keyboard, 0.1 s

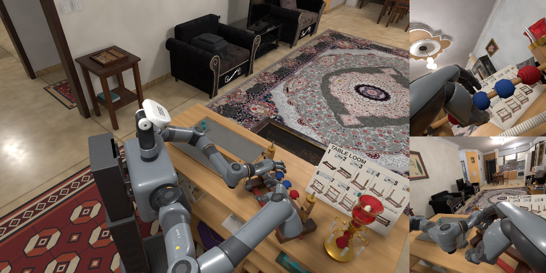R 243 844 642, -47 66 59, 66 -17 73, 55, tips 17 11 124, 27 82 124, 6 83 124, -13 40 66. L 372 984 844, 75 65 9, -62 75 -25, 49, tips 17 -14 124, 26 -79 125, 6 -79 125, -13 -40 64. Base. Camera 1223, 1 66 75, 100 -2 0

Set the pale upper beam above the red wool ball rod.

R> x1 L> a12 r8 w4 k1 z2 thumb 0 -1 0 index 0 1 0
